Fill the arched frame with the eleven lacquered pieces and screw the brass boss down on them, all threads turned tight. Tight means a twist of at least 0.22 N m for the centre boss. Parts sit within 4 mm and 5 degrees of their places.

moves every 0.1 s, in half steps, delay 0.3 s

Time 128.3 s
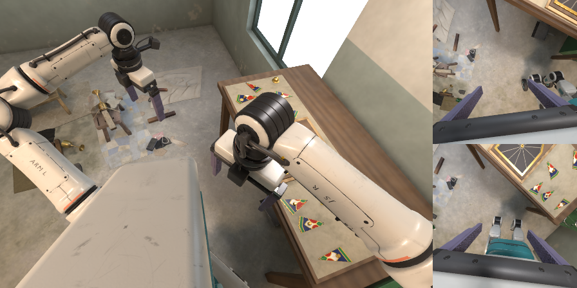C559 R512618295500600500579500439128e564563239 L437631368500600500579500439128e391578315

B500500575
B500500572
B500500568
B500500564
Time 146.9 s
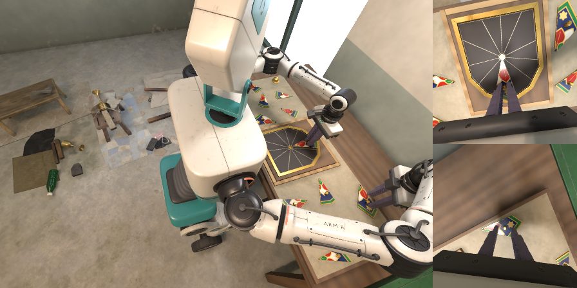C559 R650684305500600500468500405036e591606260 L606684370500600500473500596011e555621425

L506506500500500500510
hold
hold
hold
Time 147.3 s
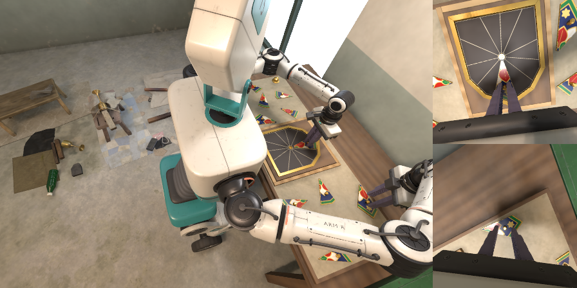C559 R650684305500600500468500405036e591606260 L607687371500600500473500596011e555622425

hold
L500492500
L498484502
L493476510
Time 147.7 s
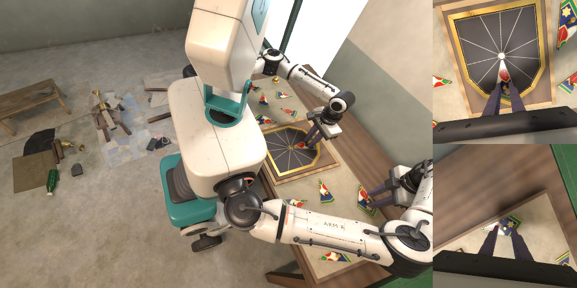C559 R650684305500600500468500405036e591606260 L607687371500600500473500596021e555622425

L486470523
L471472548e475480552
Re500496502 L455478575500500500515
L442486596
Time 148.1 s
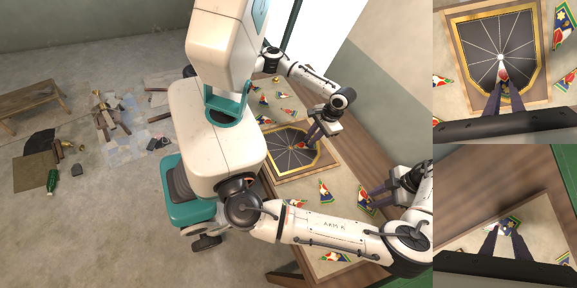C559 R650684305500600500468500405036e591606260 L606683372500600500473500596021e555621426

L433494608
L429502614500498502500
L428502616
L428502616
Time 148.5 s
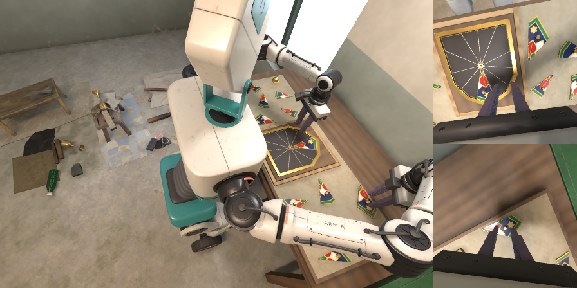C559 R650684305500600500468500405036e591605260 L595678390501600500473500596037e546617442

L431502614
L433500610
L437502602e397498543
L451508581
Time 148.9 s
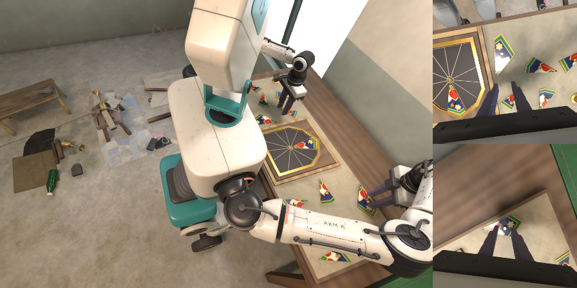C559 R650684305500600500468500405036e591605260 L578679418501600499472501596036e519620465

L466512556
L482516531
L493518514
L498516504
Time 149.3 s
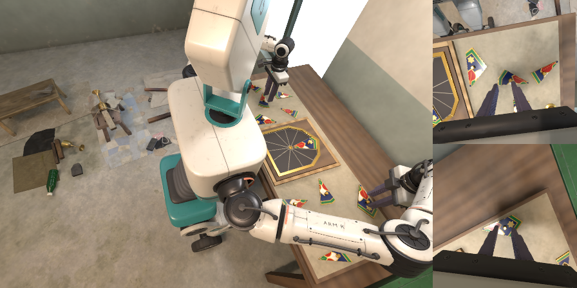C559 R650684305500600500468500405036e591605260 L567680435501600499472501596036e503620471

L500512500
hold
L500502500
hold
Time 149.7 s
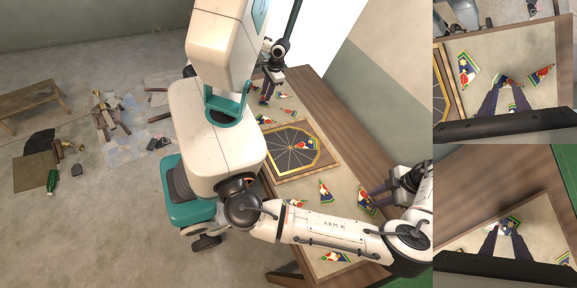C559 R650684305500600500468500405036e591605260 L566683438500600500472500596036e499621472

hold
L500506500
L500514500
L502522500
L502526500
L500522500
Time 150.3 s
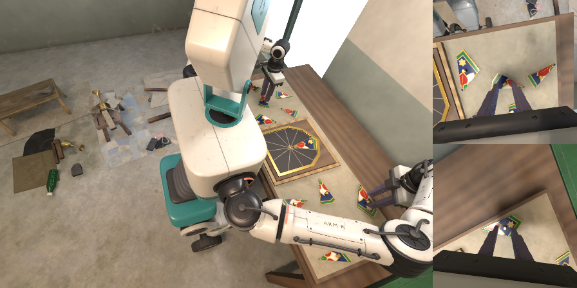C559 R650684305500600500468500405036e591605260 L566684438500600500472500596036e499622472

L500516500500500500464
L500508500
hold
hold
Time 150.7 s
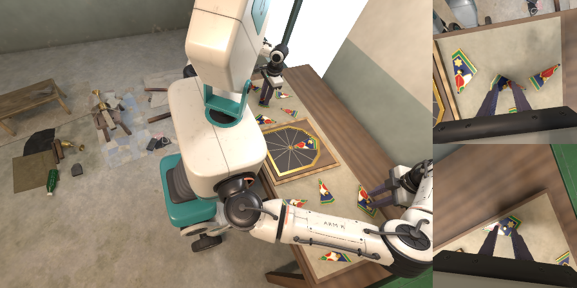C559 R650684305500600500468500405036e591605260 L566689438500600500472500596036e499623472

hold
hold
L500498500
L500488500
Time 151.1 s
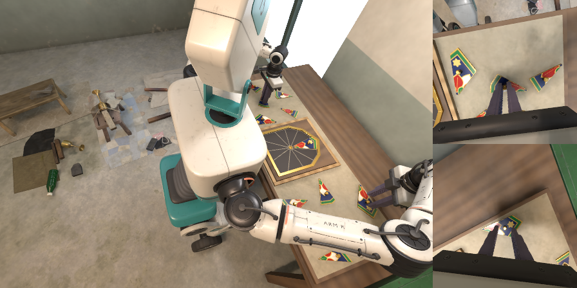C559 R650684305500600500468500405036e591605260 L566690438500600500472500596012e499624472

L500476498500498500500
L505464490500494500500
L512456477500490500500
L523456451500478500500
L535464428500464500500e570482476
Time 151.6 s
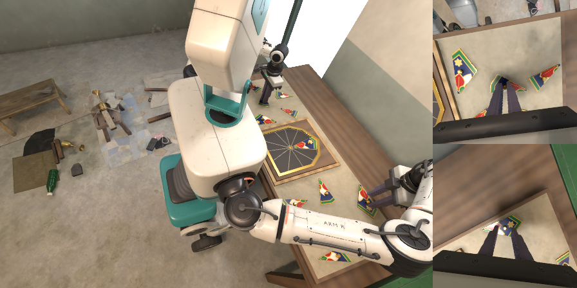C559 R650684305500600500468500405036e591605260 L566688438500600500471500596011e499623472

L544480407500456500500e591482464
L551494395500450500500e597490454
L553500389500446500500e600492442
L553500387500446500500
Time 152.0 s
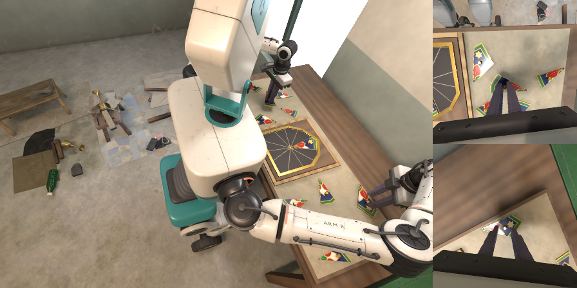C559 R650684305500600500468500405036e591605260 L571679427500600500455500589011e509620469

L555498387498446498500
L555498389498444498500
L553500389500444498500
R502500500 L553500389500446498500e566490408
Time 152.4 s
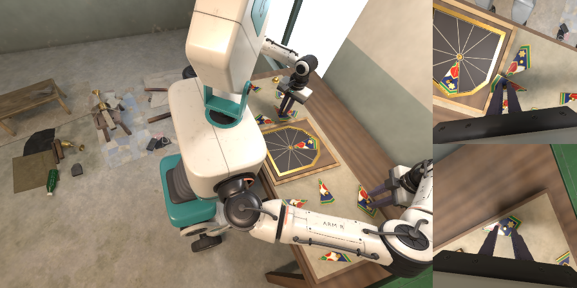C559 R650684305500600500468500405036e591606260 L583678403499600501424499565011e531618457

L551498393498448498500
R500500500 L548500401498452498500
L539508422500462498500
L527516448500474498500
